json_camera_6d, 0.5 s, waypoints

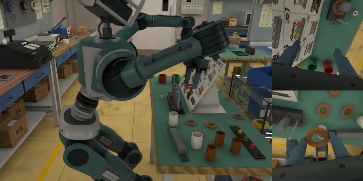R 237 -29 1001, -16 94 31, 37 35 -86, 51. L 273 -165 1289, -1 93 37, -100 -2 3, 74. Base. Camera 525, 0 -93 -37
{"right": {"position": [0.237, -0.029, 1.001], "rotation": [0.916, 0.030, 0.401, 0.366, 0.346, -0.864], "gripper": 0.051}, "left": {"position": [0.273, -0.165, 1.289], "rotation": [-0.031, 0.370, -0.929, -1.000, -0.017, 0.026], "gripper": 0.074}, "base": [0.000, 0.000, 0.000]}

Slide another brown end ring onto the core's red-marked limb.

{"right": {"position": [0.190, -0.057, 1.068], "rotation": [0.527, -0.152, 0.836, 0.844, 0.210, -0.493], "gripper": 0.046}, "left": {"position": [0.281, -0.171, 1.301], "rotation": [-0.030, 0.374, -0.927, -1.000, -0.015, 0.027], "gripper": 0.074}, "base": [0.000, 0.000, 0.000]}
